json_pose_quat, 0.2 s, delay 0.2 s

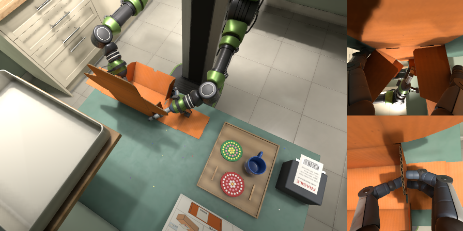R 515 -155 49, 47 4 -88, 2 -100 -4, 0, tips 0 -6 128, 12 8 130, -12 8 130. L 474 52 32, 2 -82 -57, 99 -7 14, 126, tips 0 103 127, 12 -79 144, -12 -99 131. Base. Camera 765 316 753, -33 -23 -91, -48 88 -5
{"right": {"position": [0.515, -0.155, 0.049], "rotation": [0.021, -0.971, -0.005, -0.240], "gripper": 0.000, "thumb": [0.000, -0.006, 0.128], "index": [0.012, 0.008, 0.130], "middle": [-0.012, 0.008, 0.130]}, "left": {"position": [0.474, 0.052, 0.032], "rotation": [0.358, 0.671, 0.579, -0.294], "gripper": 0.126, "thumb": [0.000, 0.103, 0.127], "index": [0.012, -0.079, 0.144], "middle": [-0.012, -0.099, 0.131]}, "base": [0.000, 0.000, 0.000]}

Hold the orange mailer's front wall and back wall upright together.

{"right": {"position": [0.513, -0.154, 0.044], "rotation": [0.022, -0.972, -0.007, -0.234], "thumb": [0.000, 0.007, 0.120], "index": [0.012, -0.006, 0.123], "middle": [-0.012, -0.011, 0.113]}, "left": {"position": [0.480, 0.052, 0.033], "rotation": [0.354, 0.669, 0.581, -0.299], "thumb": [0.000, 0.090, 0.136], "index": [0.012, -0.065, 0.148], "middle": [-0.012, -0.088, 0.138]}}
